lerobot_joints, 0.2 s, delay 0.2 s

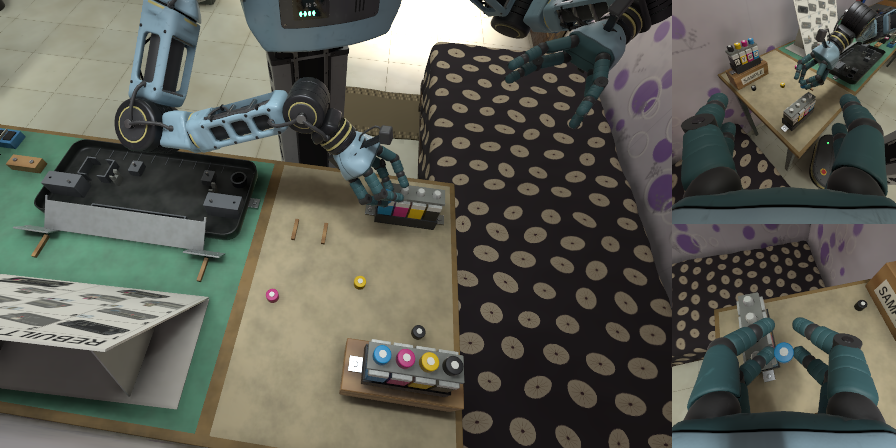R joints 35 34 -55 126 38 -65 108, 444 26 137, 46 60 -66, 79 -61 0, 17, tips 19 -17 131, 19 17 131, -19 18 131, -19 -18 131. L joints -2 53 29 114 -64 86 -138, 421 279 291, 32 -85 -41, -94 -35 1, 112, tips 19 66 131, 19 -66 131, -19 -66 131, -19 66 131. Torso joints 707. Base. Camera 785 -204 679, -48 17 -86, 29 96 3
{"right_j1.pos": 35.3, "right_j2.pos": 34.3, "right_j3.pos": -54.7, "right_j4.pos": 126.1, "right_j5.pos": 37.6, "right_j6.pos": -64.5, "right_j7.pos": 108.2, "right_grip.pos": 16, "right_thumb_x.pos": 18.6, "right_thumb_y.pos": -17.0, "right_thumb_z.pos": 130.9, "right_index_x.pos": 18.6, "right_index_y.pos": 16.6, "right_index_z.pos": 131.0, "right_middle_x.pos": -18.6, "right_middle_y.pos": 17.7, "right_middle_z.pos": 131.2, "right_ring_x.pos": -18.6, "right_ring_y.pos": -17.9, "right_ring_z.pos": 131.3, "left_j1.pos": -1.6, "left_j2.pos": 52.8, "left_j3.pos": 28.6, "left_j4.pos": 114.4, "left_j5.pos": -63.6, "left_j6.pos": 85.6, "left_j7.pos": -137.5, "left_grip.pos": 100, "left_thumb_x.pos": 18.6, "left_thumb_y.pos": 66.1, "left_thumb_z.pos": 131.0, "left_index_x.pos": 18.6, "left_index_y.pos": -66.2, "left_index_z.pos": 131.0, "left_middle_x.pos": -18.6, "left_middle_y.pos": -66.2, "left_middle_z.pos": 131.0, "left_ring_x.pos": -18.6, "left_ring_y.pos": 66.2, "left_ring_z.pos": 131.0, "t1.pos": 706.5, "forward.pos": 0.0, "left.pos": 0.0, "turn_left.pos": 0.0}

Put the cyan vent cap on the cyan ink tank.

{"right_j1.pos": 35.5, "right_j2.pos": 34.3, "right_j3.pos": -57.7, "right_j4.pos": 128.0, "right_j5.pos": 40.4, "right_j6.pos": -63.0, "right_j7.pos": 104.5, "right_grip.pos": 16, "right_thumb_x.pos": 18.6, "right_thumb_y.pos": -17.1, "right_thumb_z.pos": 131.0, "right_index_x.pos": 18.6, "right_index_y.pos": 16.7, "right_index_z.pos": 130.9, "right_middle_x.pos": -18.6, "right_middle_y.pos": 9.7, "right_middle_z.pos": 128.4, "right_ring_x.pos": -18.6, "right_ring_y.pos": -10.4, "right_ring_z.pos": 128.8, "left_j1.pos": -1.6, "left_j2.pos": 52.8, "left_j3.pos": 28.5, "left_j4.pos": 114.4, "left_j5.pos": -63.6, "left_j6.pos": 85.5, "left_j7.pos": -137.5, "left_grip.pos": 100, "left_thumb_x.pos": 18.6, "left_thumb_y.pos": 66.1, "left_thumb_z.pos": 131.0, "left_index_x.pos": 18.6, "left_index_y.pos": -66.2, "left_index_z.pos": 131.0, "left_middle_x.pos": -18.6, "left_middle_y.pos": -66.2, "left_middle_z.pos": 131.0, "left_ring_x.pos": -18.6, "left_ring_y.pos": 66.2, "left_ring_z.pos": 131.0, "t1.pos": 706.7, "forward.pos": -0.1, "left.pos": 0.0, "turn_left.pos": 0.0}
